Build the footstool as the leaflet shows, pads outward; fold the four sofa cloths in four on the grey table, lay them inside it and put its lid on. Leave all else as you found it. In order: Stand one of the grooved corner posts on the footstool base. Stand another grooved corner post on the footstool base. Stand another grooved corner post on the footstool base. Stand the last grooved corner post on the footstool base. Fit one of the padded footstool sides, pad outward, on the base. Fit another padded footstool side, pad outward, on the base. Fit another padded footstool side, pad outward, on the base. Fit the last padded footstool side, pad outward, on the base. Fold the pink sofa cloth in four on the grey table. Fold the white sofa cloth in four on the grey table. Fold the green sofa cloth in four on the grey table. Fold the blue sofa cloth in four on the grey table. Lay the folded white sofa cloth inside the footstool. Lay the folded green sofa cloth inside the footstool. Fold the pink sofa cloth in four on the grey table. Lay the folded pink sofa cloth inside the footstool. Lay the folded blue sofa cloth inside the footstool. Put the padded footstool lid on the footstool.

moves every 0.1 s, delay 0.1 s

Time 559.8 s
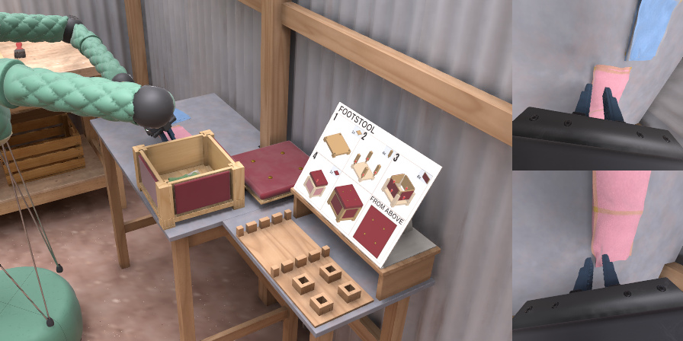C532 R419755717532593518564465568018e425657593 L396757755540589523575454547022e299687841

R497483497497495502505 L500494498496494502506
R497479496496494503500 L501493497495493503500
R496476496495493503500e501483501 L501492497494492504505
R497476495495493503500e500481502 L501491497493490504500e504503497
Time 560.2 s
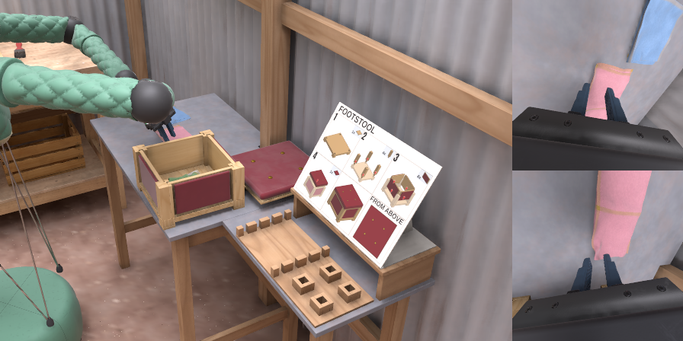C532 R418747715527595515559471575023e425651591 L397754754533592520572462558033e300688840

R498478495495493502503 L501492497493490503505
R498481494496492502500 L501492497494491503500
R498483493497491502500 L501493496494491503505
R499484491497491502500 L502494496494490503500
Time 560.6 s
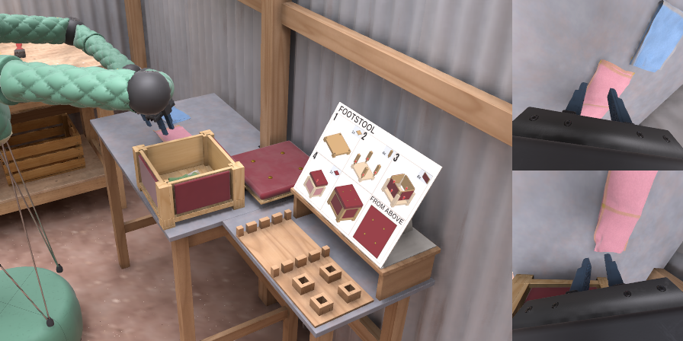C532 R418739713523597513550477583026e424644588 L398751753526595515564471571043e301689839

R500485491497491502500 L502496496495489503505
R500485492497491502500 L503498496496489502500
R500485493497492502503e499489497 L503500496497489501505
R500484492497492501500e498491496 L503500496497488501500
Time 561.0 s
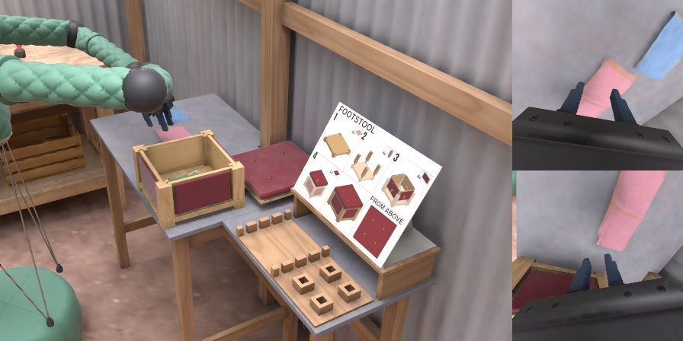C532 R418733709518598511540482590026e423640584 L400751751521597513552478582053e303691837

R500485492497491501504e498493496 L503499496497488501505
R499486491497491502500 L502500495497489502500
R500484492497491502500 L503498495497489502505
R500486491497491502500 L503500495497489502500
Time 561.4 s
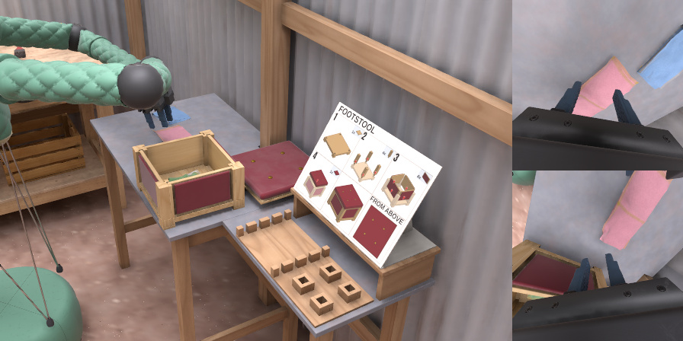C532 R419728705514598510528487595030e421636580 L402751749516598511538483591063e306694834

R500485491497491501500 L503499496497488501505
R500485492497492501503 L503499496497488501500
R499485492497492502500 L503499495497489501505
R500485492497491502500 L503499495497489501500
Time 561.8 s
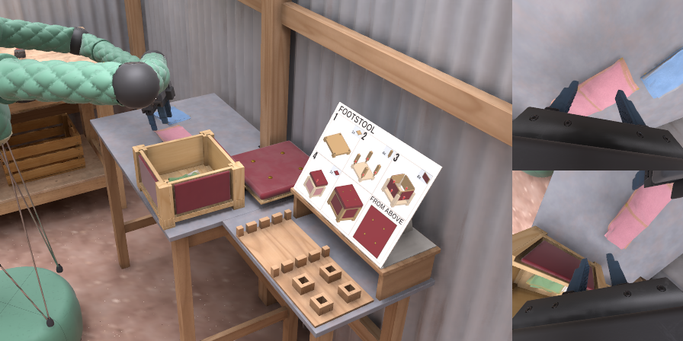C532 R419722702511599507515491598033e419634576 L403751747512599509522488597073e308697831

R500485491497491502500 L503500495497489501505
R500486491497492501500e498493496 L503500495497489502500
R501487490497491501503 L503499495497488502505
R501489488498491501500 L503498495497488501500
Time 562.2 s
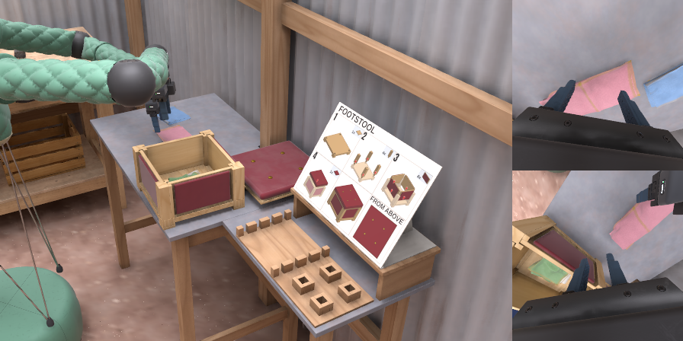C532 R420717697508600504502496600036e418631572 L405752745508599506505493600083e310701828

R503491486498491501500 L503499496497489501505
R503493485498491502500 L503500495497489501500
R503493485499491502503 L503500495498488501503
R504494485499491501500 L503502496498488502500
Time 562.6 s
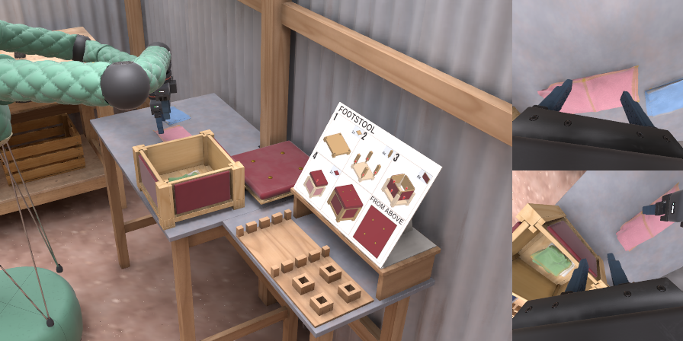C532 R422714691505600503489497599039e415631566 L407752742505600504488497599091e311704826

R504494485499491501500 L503504496498489502503
R503494485499491501500 L502506496498489501500
R503493485498491501500e496499491 L502507496499488501500
R503493485498491501500e496497492 L502508497499488501500
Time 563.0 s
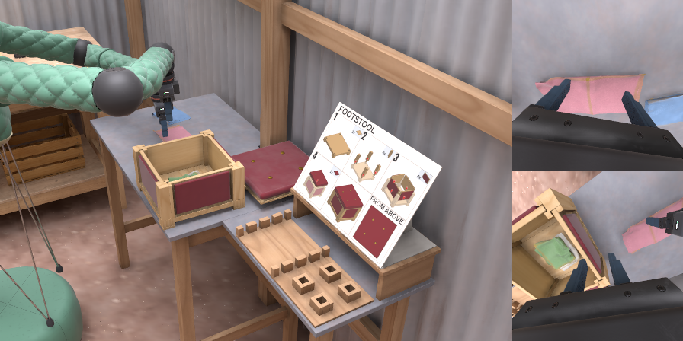C532 R424712684503600502475499597039e412631560 L409755740502600502470499596094e312707823

R504493485499491501504 L502508497499489501505
R504494484499491501500 L502509496499489501500
R503494484499491501505 L502510496499490501500
R503494486499492501500 L501513497499493501500
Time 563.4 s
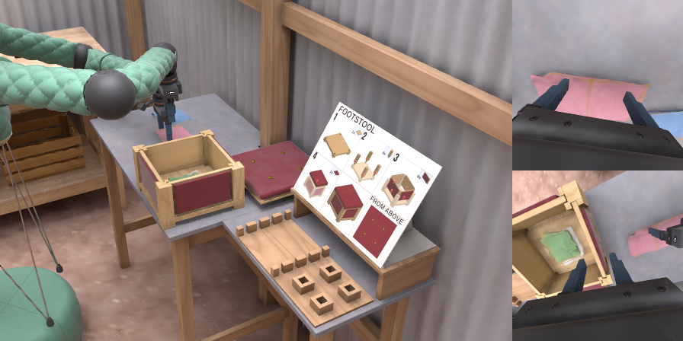C532 R426710677502600501462500593044e408632553 L410760739500600500455500589099e313711820

R502494489499494501500 L500514499500496500500
R501495492499495501500 L499512500
R500497495499496500500 L499509501500499500500
L499505501
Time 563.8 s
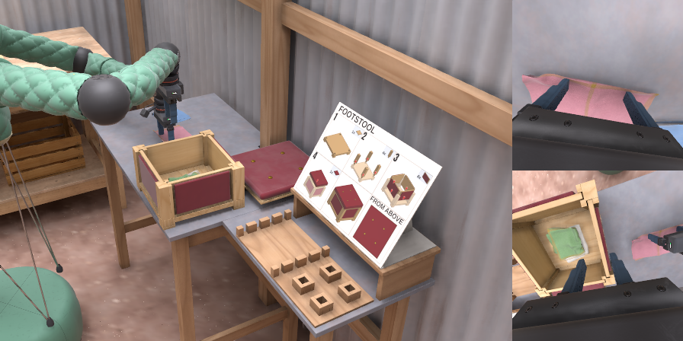C532 R428708673500600500455500589044e406632550 L411765739500600500452500588099e313714818

R499498500
hold
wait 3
L499500500
L499503500
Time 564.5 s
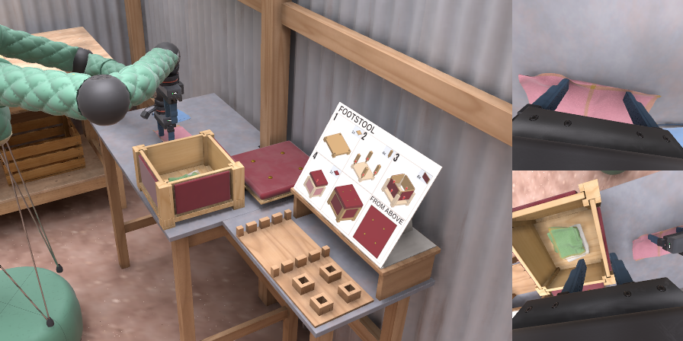C532 R428708673501600500455500589044e406632550 L411766739500600500452500588099e312714818

L498505500
L498505500
L499505500
L499506501
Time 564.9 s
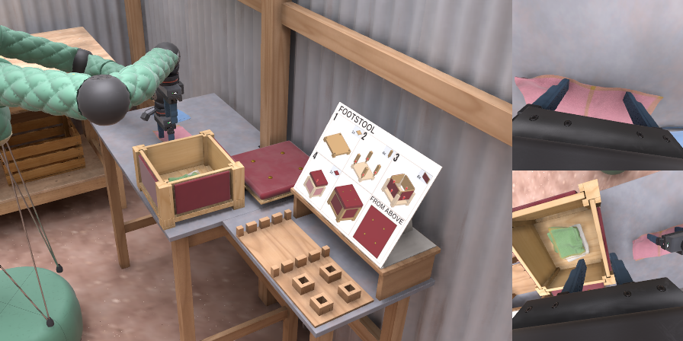C532 R428708673501600500455500589044e406632550 L411768738500600500452500588099e312715818

L499507501
L499508501
L499508501500500500500
hold
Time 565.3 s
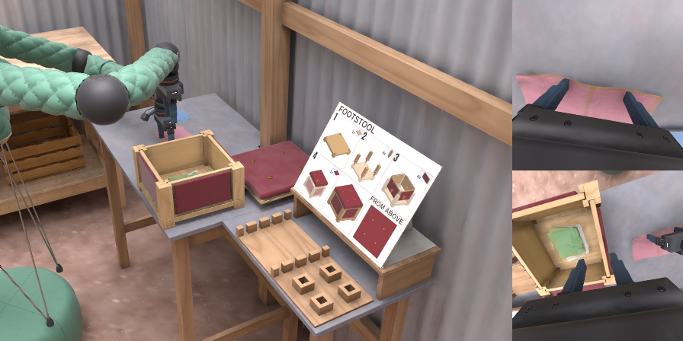C532 R428708673501600500455500589044e407632551 L411768738500600500452500588099e312715818

hold
hold
hold
L499507501
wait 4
L499500501500500500497
L499501501
L500496501
